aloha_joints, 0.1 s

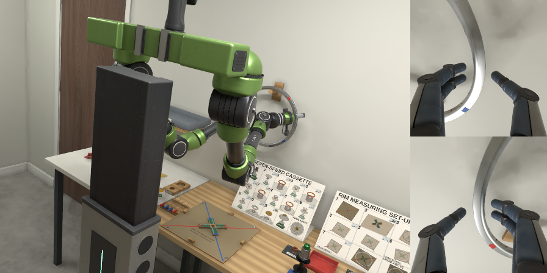R joints -14 32 88 -82 -50 -43, 840 -156 572, 100 1 0, -1 94 -34, 45, tips 0 -32 145, 12 30 147, -12 30 147. L joints -16 31 85 -76 -58 -32, 838 142 533, 100 0 1, 0 100 7, 45, tips 0 32 145, 12 -30 146, -12 -30 146. Torso joints 795. Base. Camera -752 -694 914, 79 52 -31, 59 -80 16
[-0.275, 0.548, 1.483, -1.334, -1.016, -0.562, 0.35, 0.000, 0.032, 0.145, 0.012, -0.030, 0.146, -0.012, -0.030, 0.146, -0.239, 0.559, 1.530, -1.430, -0.880, -0.754, 0.35, 0.000, -0.032, 0.145, 0.012, 0.030, 0.147, -0.012, 0.030, 0.147, 0.795, 0.000, 0.000, 0.000]

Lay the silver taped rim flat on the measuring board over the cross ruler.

[-0.275, 0.548, 1.482, -1.333, -1.016, -0.562, 0.35, 0.000, 0.030, 0.145, 0.012, -0.028, 0.146, -0.012, -0.029, 0.146, -0.240, 0.562, 1.527, -1.430, -0.881, -0.755, 0.35, 0.000, -0.030, 0.145, 0.012, 0.028, 0.147, -0.012, 0.028, 0.147, 0.795, 0.000, 0.000, 0.000]
